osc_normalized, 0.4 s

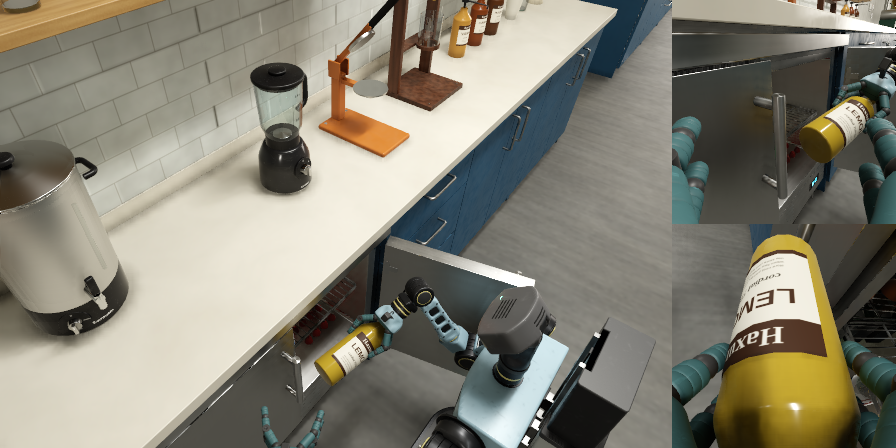R 433 30 659, 31 76 -58, 94 -16 29, 72, tips 18 -43 131, 19 46 131, -19 44 131, -19 -41 131. L 400 358 765, 59 -80 -7, -81 -59 -3, 112, tips 19 66 131, 19 -66 131, -19 -66 131, -19 66 131. Camera 3 690 1871, 46 -57 -69, -77 -63 0

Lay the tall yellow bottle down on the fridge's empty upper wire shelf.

[0.003, -0.004, -0.236, 0.000, 0.000, 0.000, -0.02, 0.000, 0.000, 0.000, 0.000, 0.000, 0.000, 0.000, 0.000, 0.000, -0.006, 0.000, 0.000, 0.003, 0.000, -0.237, 0.000, 0.000, 0.000, -1.00, 0.000, 0.000, 0.000, 0.000, 0.000, 0.000, 0.000, 0.000, 0.000, 0.000, 0.000, 0.000]
